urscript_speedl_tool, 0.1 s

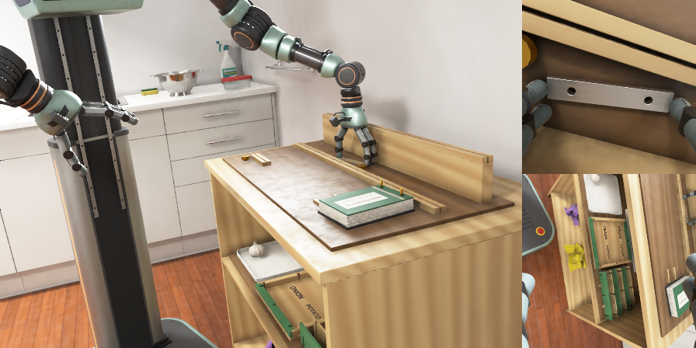R -336 180 947, 48 70 53, 76 -64 15, 126, tips 0 -75 146, 12 74 147, -12 74 147. L 234 364 1335, 0 100 0, -55 0 83, 105, tips 0 62 146, 12 -60 147, -12 -59 147. Base. Camera 390, -3 28 96, 100 10 0

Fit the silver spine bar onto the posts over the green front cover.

speedl(in_tool([0.000, 0.000, 0.000, 0.00, 0.00, 0.00]), a=5) # right
rq_move(0) # right
set_thumb([0.000, 0.000, 0.000]) # right
set_index([0.000, 0.000, 0.000]) # right
set_middle([0.000, 0.000, 0.000]) # right
speedl(in_tool([0.000, 0.000, 0.000, 0.00, 0.00, 0.00]), a=5) # left
rq_move(79) # left
set_thumb([0.000, 0.000, 0.000]) # left
set_index([0.000, 0.017, -0.007]) # left
set_middle([0.000, 0.021, -0.011]) # left
set_base([0.000, 0.000, 0.00])
